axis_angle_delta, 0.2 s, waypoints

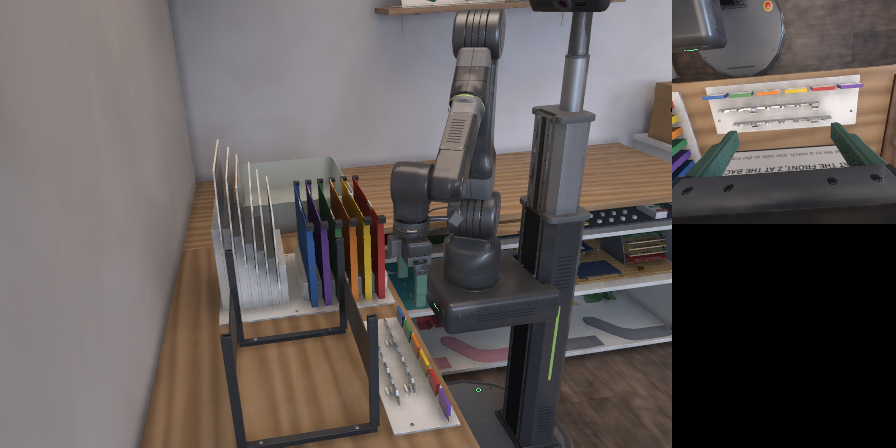R 300 252 201, 0 0 -100, 0 100 0, 110. Base. Camera 592 1194 766, -14 -91 -40, -98 17 -5

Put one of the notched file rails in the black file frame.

position: 0.0 0.0 -2.4; rotation: 0.92 -0.37 0.11 0.1
base: 0.0 0.0 0.0
